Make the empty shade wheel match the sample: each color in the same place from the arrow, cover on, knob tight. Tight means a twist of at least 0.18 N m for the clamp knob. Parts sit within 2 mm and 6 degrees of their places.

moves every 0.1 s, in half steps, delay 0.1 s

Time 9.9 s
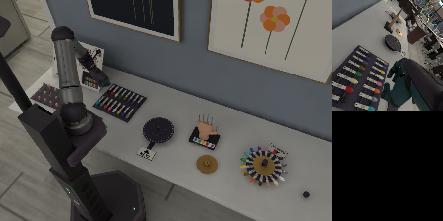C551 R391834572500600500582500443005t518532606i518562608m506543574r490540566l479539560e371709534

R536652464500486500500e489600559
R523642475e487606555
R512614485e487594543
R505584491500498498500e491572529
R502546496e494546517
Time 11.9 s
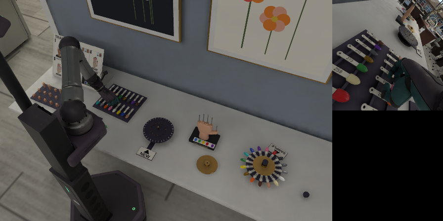C551 R397867567500600500587500450005t518532606i518562608m506543574r490540566l479539560e369733547

R501516494
R500514496
R500510498
hold
hold
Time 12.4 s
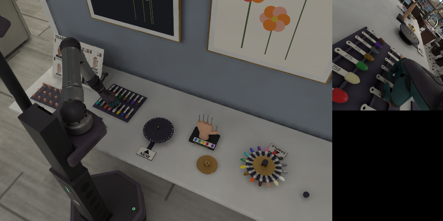C551 R397871566499600500587500450005t518532606i518562608m506543574r490540566l479539560e369736548

R500500498
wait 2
Rt500505500i501495500
hold
Ri501495500
Ri500495500
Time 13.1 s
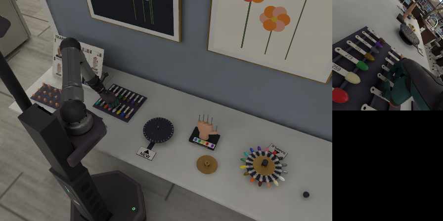C551 R397871566499600500587500450000t518536606i519558608m506543574r490540566l479539560e369736548

Rt500499499i500498498r500500499
Rt501501498i501496497m500500497r500500497l500500498
Rt501503497l501500497
Rt501505498i501496499m500500497r500500497
R500494498t500505498i500496499m500500497r500500497l501501497
